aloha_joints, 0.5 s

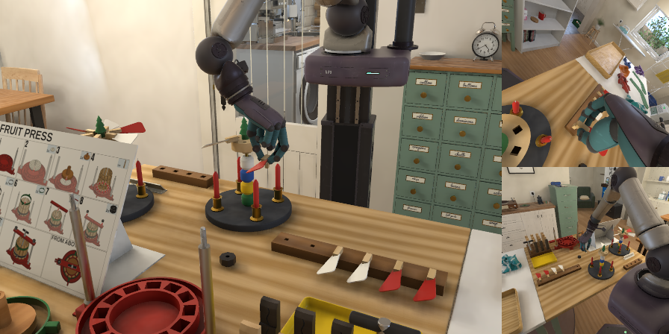R joints 21 55 -2 80 -144 -65 45, 543 -97 195, 1 -6 -100, -3 100 -6, 8, tips 16 37 123, 23 60 125, 6 60 124, -10 42 56, -22 41 51. Torso joints 841. Base. Camera 1442 183 537, -88 -31 -36, -32 95 -3
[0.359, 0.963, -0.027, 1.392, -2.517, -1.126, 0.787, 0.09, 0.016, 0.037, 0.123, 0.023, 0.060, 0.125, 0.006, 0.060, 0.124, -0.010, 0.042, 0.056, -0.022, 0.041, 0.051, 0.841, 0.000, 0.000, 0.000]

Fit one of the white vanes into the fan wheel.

[0.370, 0.850, -0.202, 1.439, -2.606, -1.377, 0.478, 0.00, 0.016, 0.048, 0.119, 0.023, 0.055, 0.123, 0.006, 0.054, 0.121, -0.010, 0.042, 0.056, -0.021, 0.041, 0.052, 0.840, 0.000, 0.000, 0.000]
